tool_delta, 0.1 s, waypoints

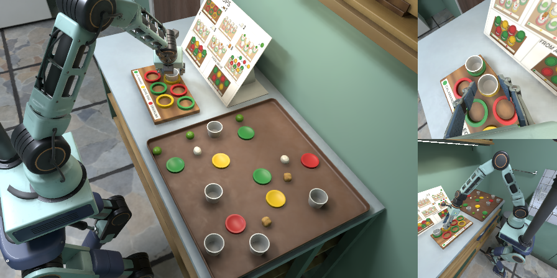R -111 847 1056, -1 82 57, 100 -1 3, 62. Base. Camera 918, 3 76 65, 100 -4 0

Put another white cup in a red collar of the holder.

R506500492501501501500 B500500500
